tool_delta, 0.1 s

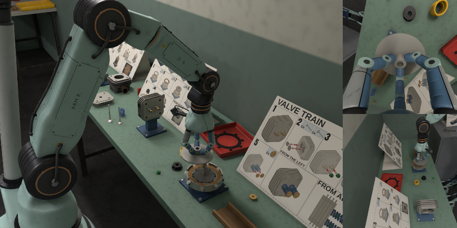R 88 635 867, -2 100 0, 87 1 50, 19, tips 0 -17 145, 16 9 145, -15 9 145. Base. Camera 769, 0 50 87, 100 -1 0

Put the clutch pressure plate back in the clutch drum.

R471508506500499506485t500518491i476487485m524487485
